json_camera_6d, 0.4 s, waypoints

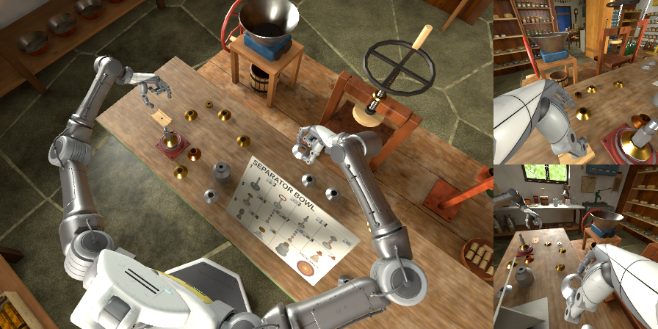R 182 -48 1007, -48 48 73, -24 -88 42, 32, tips 14 18 125, 16 83 124, 7 48 68, -11 47 60. L -356 -264 1241, 31 72 62, -79 56 -26, 42, tips 12 -10 131, 16 -91 132, 7 -47 80, -11 -44 71. Base. Camera 1155, 0 -41 -91
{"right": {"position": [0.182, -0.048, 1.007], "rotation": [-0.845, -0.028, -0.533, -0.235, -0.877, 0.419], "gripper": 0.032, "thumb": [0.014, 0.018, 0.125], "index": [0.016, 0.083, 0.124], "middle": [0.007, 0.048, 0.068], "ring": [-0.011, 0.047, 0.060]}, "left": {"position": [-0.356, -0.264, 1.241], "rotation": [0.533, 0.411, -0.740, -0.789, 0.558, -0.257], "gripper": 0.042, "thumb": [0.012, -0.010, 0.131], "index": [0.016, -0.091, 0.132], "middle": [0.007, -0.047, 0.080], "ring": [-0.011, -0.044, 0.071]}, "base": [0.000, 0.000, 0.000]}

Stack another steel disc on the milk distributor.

{"right": {"position": [0.044, -0.110, 1.015], "rotation": [-0.835, 0.000, -0.550, -0.271, -0.870, 0.412], "gripper": 0.016, "thumb": [0.016, 0.046, 0.117], "index": [0.020, 0.057, 0.115], "middle": [0.007, 0.048, 0.068], "ring": [-0.011, 0.047, 0.060]}, "left": {"position": [-0.357, -0.266, 1.242], "rotation": [0.548, 0.404, -0.733, -0.774, 0.577, -0.261], "gripper": 0.042, "thumb": [0.012, -0.010, 0.131], "index": [0.016, -0.090, 0.132], "middle": [0.007, -0.047, 0.080], "ring": [-0.011, -0.044, 0.070]}, "base": [0.000, 0.000, 0.000]}
